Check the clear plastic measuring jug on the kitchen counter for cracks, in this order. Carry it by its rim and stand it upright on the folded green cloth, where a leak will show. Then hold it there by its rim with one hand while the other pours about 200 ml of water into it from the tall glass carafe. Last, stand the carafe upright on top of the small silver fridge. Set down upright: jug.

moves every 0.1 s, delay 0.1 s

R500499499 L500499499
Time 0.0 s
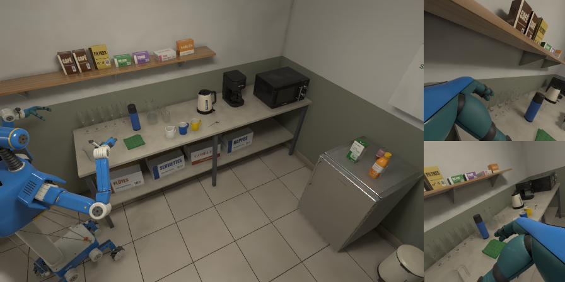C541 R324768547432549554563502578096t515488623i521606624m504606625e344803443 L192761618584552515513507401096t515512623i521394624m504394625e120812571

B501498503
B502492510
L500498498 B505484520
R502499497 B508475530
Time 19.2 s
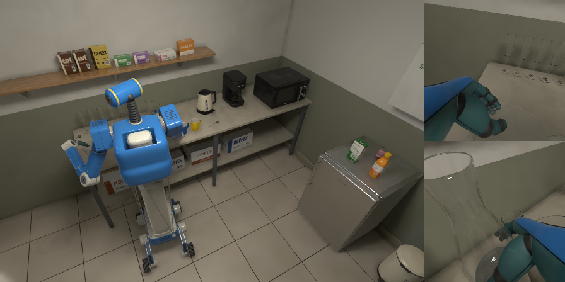C541 R354837732417544534538500593096t514478618i521607624m504607625e432813624 L248829609548570553583484446016t515469624i521437626m504438626e299816510

Ri500501500m500495500 Lt500496500i500506500m500506500
Rm500496500 Lt500496500i500506500m500506500
Rm500496500 Lt500495500i500506500m500506500
Rm500496500 Lt500495500i500506500m500505500
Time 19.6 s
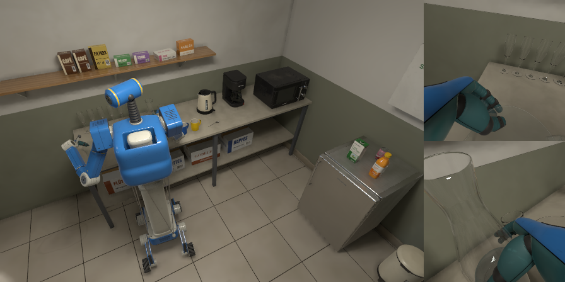C541 R354837732417544534538500593096t514478618i521608623m504601626e432813624 L248829609548570553583484446005t515465624i521444626m504445626e299816510

Rm500496500 Lt500495500m500500499
Rm500496500 Lt500494498i500505498m500503498
Rm500496500 Lt502483493i499512494m500508496
Rm500496500 Lt503472486i498518490m501512494
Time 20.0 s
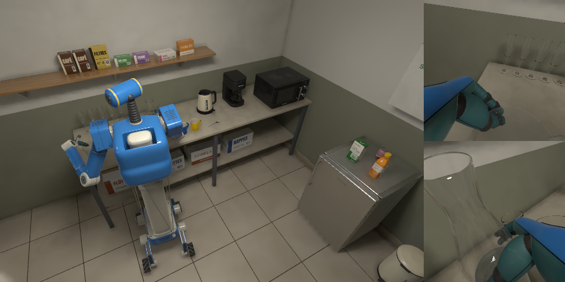C541 R354837732417544534538500593096t514478618i521608623m504596626e432813624 L248829609548570553583484446000t515462625i521448626m504447625e299816510

Rt501507503i500495502m500499500 Lt504470485i498520490m501512494
R500498499t501508503i500494502 L500497499t504469484
R500492499m500498500 L500491499499500499500t504470485
R501485498t500502501m500497500 L500485499499500498500
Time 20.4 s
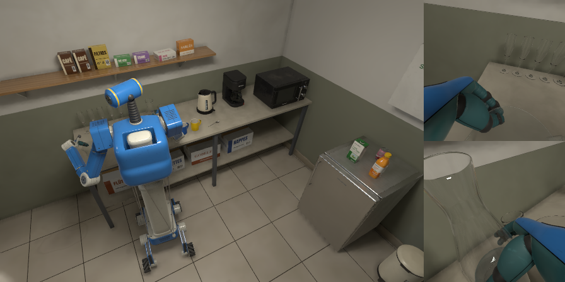C541 R354837732417544534538500592096t514483620i521605624m504596626e432813624 L248829609548570553583484446000t515461624i520449625m505448625e299816510

R501477497t500502501i500497501m500495500 L500477500498500497500m500512494
R502475496t500503501i500497501m500494500 L501475499498500496500
R502476496t501506502i500496501m500495500 L501475499498500496500
R502481497t501506502i500496501 L501481498498500497500
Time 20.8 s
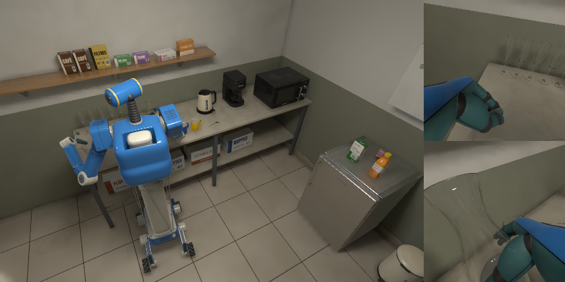C541 R354829732417544534538500592096t514487621i521601626m504595626e434813625 L248821609550569551582480447000t514461624i520450625m504447625e293814511

R502488497t501506502i500496501m500495500 L501487499
Rt500506502i500496501m500494500
Rt500506502i500496501m500493500
Rt500513504i500490500m500486499
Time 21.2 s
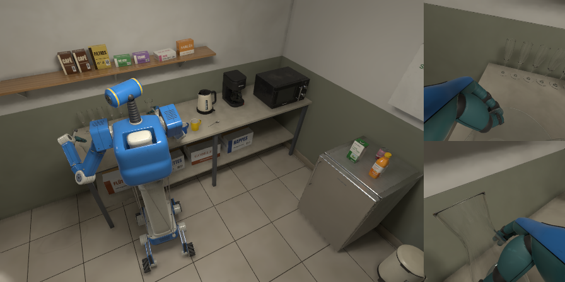C541 R355826731417544534538500593088t515493623i521596627m504595626e435813625 L248818609552569551582478447000t514461624i520450625m504447625e291813512

Rt500513504i500490500
Rt500506502i500498500m500493500
Rt500500499i500505500m501500500
Rt500498499m501502500
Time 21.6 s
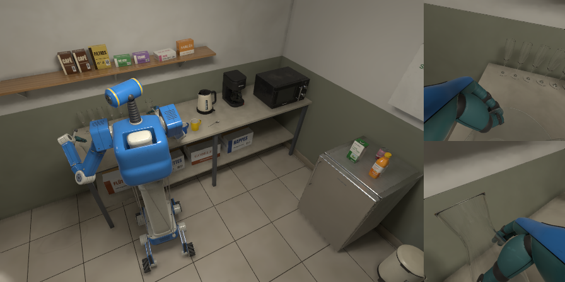C541 R355825731417544534538500593085t515493625i521591627m503595626e435813625 L248817609552569551582478447000t514461624i520450625m504447625e291813512

Rt500495498i500507499m500504500
Rt500490497i500513495m500513499
Rt500489496i500515494m500517496
Rm500512496
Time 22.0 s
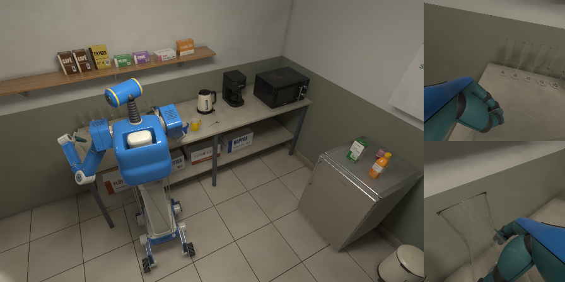C541 R354826731417544534538500593096t515487622i521602625m504605625e435813625 L248818609552569551582478447000t514461624i520450625m504447625e291813512

Rt500497498m500505498
Ri500502499m500500499
Ri500501500
R501502500i500501500
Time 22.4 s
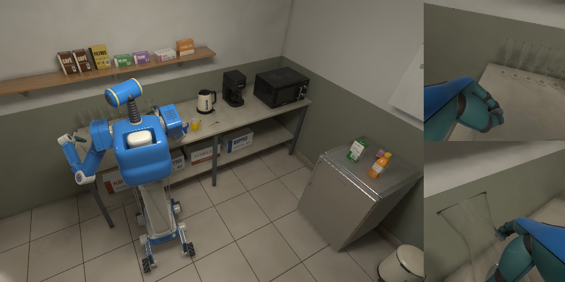C541 R354826731417544534538500593096t516482620i521611621m504613622e435813625 L248818609552569551582478447000t514461624i520450625m504447625e291813512

R501509500
R500516500
R500520500
R500520500
